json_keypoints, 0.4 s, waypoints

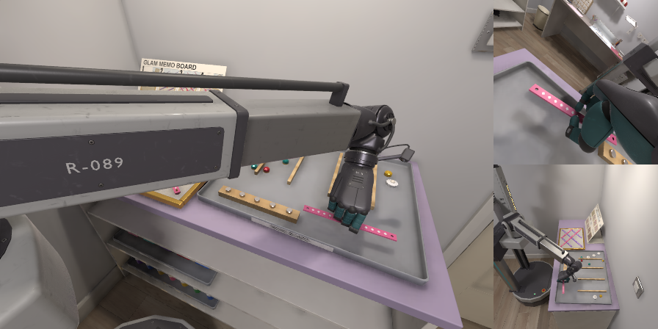R 529 -372 48, 0 1 -100, -99 -12 -1, 0, tips 18 35 104, 19 59 104, 7 33 75, -8 29 69, -18 31 61. Base. Camera 124 -349 458, 69 42 -58, 51 -86 -1
{"arm": {"points": [528.7, -373.5, 167.7, 539.2, -371.2, 47.8, 519.3, -373.5, 47.7], "thumb": [17.6, 35.0, 104.2], "index": [19.2, 59.4, 103.8], "middle": [6.8, 33.2, 75.2], "ring": [-8.4, 29.1, 68.7], "little": [-17.7, 30.6, 61.4]}, "base": [0.0, 0.0, 0.000]}

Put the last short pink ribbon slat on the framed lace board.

{"arm": {"points": [537.5, -357.0, 184.2, 546.9, -353.7, 64.1, 527.6, -360.1, 64.2], "thumb": [17.4, 36.5, 102.6], "index": [19.7, 56.2, 102.0], "middle": [6.7, 32.9, 75.7], "ring": [-8.8, 29.2, 67.3], "little": [-16.0, 30.9, 62.9]}, "base": [0.2, -0.1, 0.000]}
